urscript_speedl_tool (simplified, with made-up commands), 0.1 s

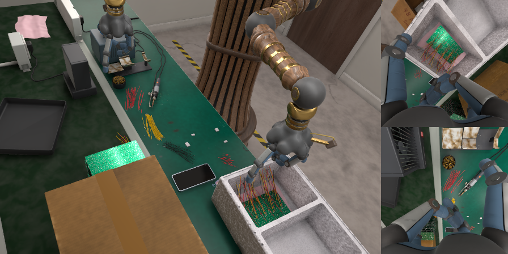R -199 730 1023, 0 100 0, 97 0 -25, 0, tips 0 34 123, 113 0 178, 0 6 166, -113 0 178. L 385 718 506, 7 99 -14, 43 -16 -89, 0, tips 0 -34 116, 109 0 180, 0 5 142, -110 0 179. Camera 962, 11 74 66, 99 -14 0

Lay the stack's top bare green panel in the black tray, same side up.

right: speedl(in_tool([-0.135, 0.060, -0.009, -0.12, 0.01, 0.24]), a=5)
right: rq_move(255)
right: set_thumb([0.000, -0.006, -0.010])
right: set_index([0.000, 0.000, 0.000])
right: set_middle([0.000, -0.023, -0.026])
right: set_ring([0.000, 0.000, 0.000])
left: speedl(in_tool([0.000, 0.000, 0.000, 0.00, 0.00, 0.00]), a=5)
left: rq_move(255)
left: set_thumb([0.000, 0.000, 0.000])
left: set_index([0.000, 0.000, 0.000])
left: set_middle([0.000, 0.000, 0.000])
left: set_ring([0.000, 0.000, 0.000])
